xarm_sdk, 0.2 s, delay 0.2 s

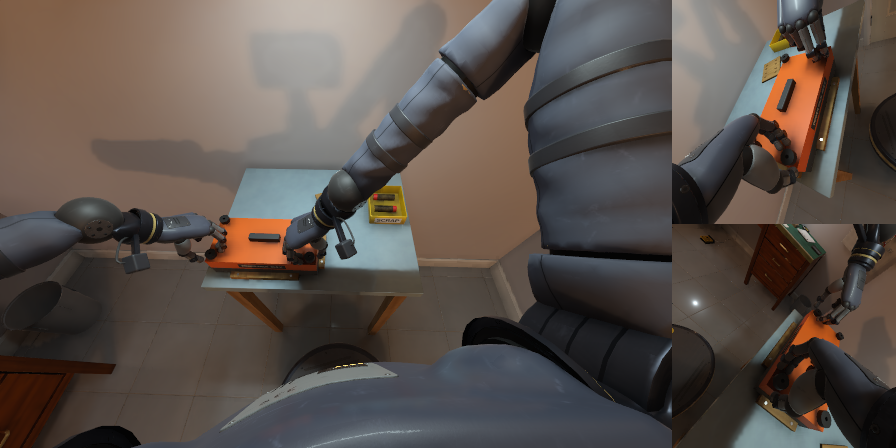R 375 -15 85, -2 -8 -100, 13 99 -8, 34, tips 14 22 124, 24 71 125, 7 71 125, -10 40 66, -21 39 60. L 444 220 86, -4 7 -100, -50 86 8, 33, tips 15 -23 124, 24 -71 125, 7 -71 125, -10 -40 66, -22 -39 60. Base. Head -14 55. Camera 121 -18 573, 56 -14 -82, -24 -97 0
right.set_servo_cartesian([375.0, -14.6, 84.6, -175.4, -0.3, 172.2])
right.set_gripper_position(304)
right.move_thumb(14.4, 21.8, 124.4)
right.move_index(24.0, 71.1, 125.2)
right.move_middle(6.7, 71.3, 124.9)
right.move_ring(-9.6, 40.0, 65.8)
right.move_little(-21.5, 39.1, 59.7)
left.set_servo_cartesian([444.3, 219.9, 86.0, 175.6, -0.2, -150.1])
left.set_gripper_position(297)
left.move_thumb(15.3, -22.6, 124.1)
left.move_index(23.8, -70.9, 124.8)
left.move_middle(6.6, -71.2, 124.9)
left.move_ring(-9.9, -40.1, 66.0)
left.move_little(-21.6, -38.8, 59.5)
base.move(0.0, 0.0, 0.0)
head.move(-13.9, 54.9)

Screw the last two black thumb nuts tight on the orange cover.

right.set_servo_cartesian([376.7, -12.3, 84.2, -175.3, 0.2, 186.6])
right.set_gripper_position(303)
right.move_thumb(14.6, 22.2, 124.4)
right.move_index(23.9, 70.9, 125.1)
right.move_middle(6.7, 71.4, 124.9)
right.move_ring(-9.7, 39.9, 65.7)
right.move_little(-21.2, 39.3, 59.1)
left.set_servo_cartesian([443.9, 220.1, 84.4, 175.4, 0.1, -135.7])
left.move_thumb(15.3, -22.5, 124.1)
left.move_index(23.7, -70.8, 124.8)
left.move_middle(6.5, -71.3, 124.9)
left.move_ring(-9.9, -40.1, 65.9)
left.move_little(-21.1, -39.3, 59.2)
